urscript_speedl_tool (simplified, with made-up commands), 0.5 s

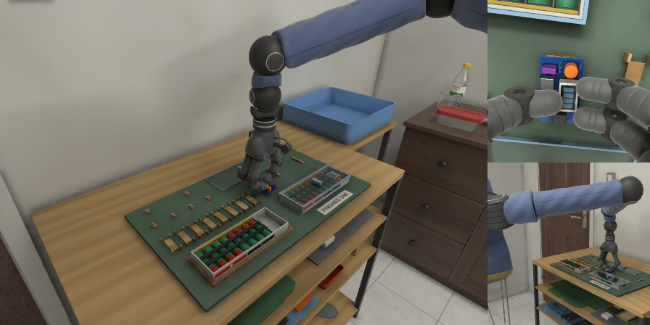R 56 488 722, 1 100 0, -70 0 -71, 10, tips 0 -17 159, 15 16 160, -15 16 160. Base. Camera 520, 0 50 87, 100 -1 0

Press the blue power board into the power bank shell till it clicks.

speedl(in_tool([0.010, 0.010, -0.046, 0.00, 0.00, 0.00]), a=5)
rq_move(255)
set_thumb([0.000, -0.005, 0.003])
set_index([0.000, 0.002, 0.002])
set_middle([0.000, 0.002, 0.002])
set_base([0.000, 0.000, 0.000])
